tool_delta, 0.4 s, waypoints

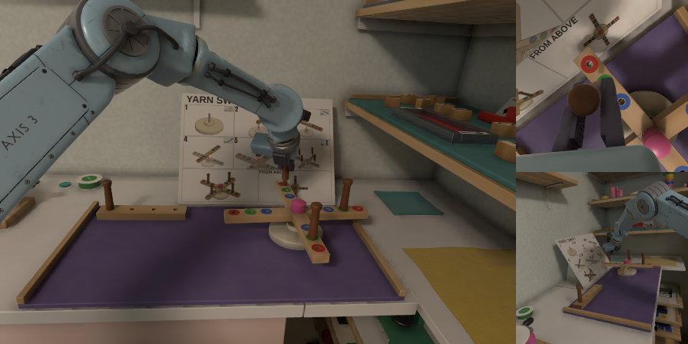R 90 282 746, 23 82 53, 93 -2 -37, 15. Camera 418, 2 38 93, 100 -5 0

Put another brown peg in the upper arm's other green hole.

R497502506500501501491
